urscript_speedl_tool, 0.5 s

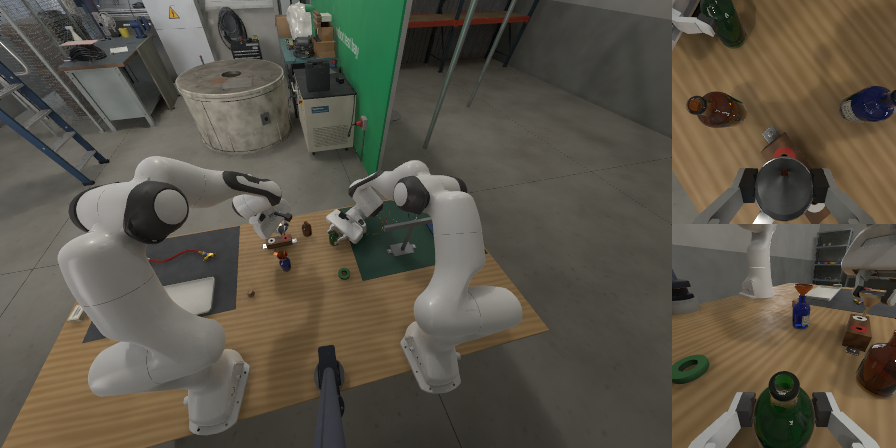R -7 852 631, -71 16 -68, -69 0 72, 47. L -241 800 630, 45 87 -20, -41 0 -91, 43. Camera 1758, 0 77 64, 100 0 0

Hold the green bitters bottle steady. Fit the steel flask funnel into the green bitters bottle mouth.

speedl(in_tool([0.000, 0.000, 0.000, 0.00, 0.00, 0.00]), a=5) # right
rq_move(131) # right
speedl(in_tool([0.127, -0.051, -0.003, 0.17, 0.00, -0.31]), a=5) # left
rq_move(149) # left
